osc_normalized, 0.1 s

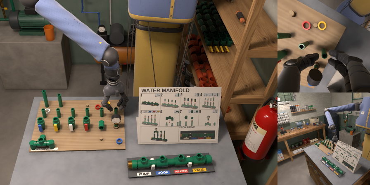R 589 -210 903, -2 5 -100, -50 87 5, 28, tips 0 -26 176, 15 25 178, -15 25 178. Base. Camera 1747 -44 2092, -73 -3 -68, -8 100 5

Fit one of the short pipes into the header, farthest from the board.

[0.000, -0.005, -0.030, 0.000, 0.000, 0.000, 0.77, 0.000, -0.043, 0.012, 0.000, 0.033, 0.005, 0.000, 0.033, 0.005, 0.000, 0.000, 0.000]
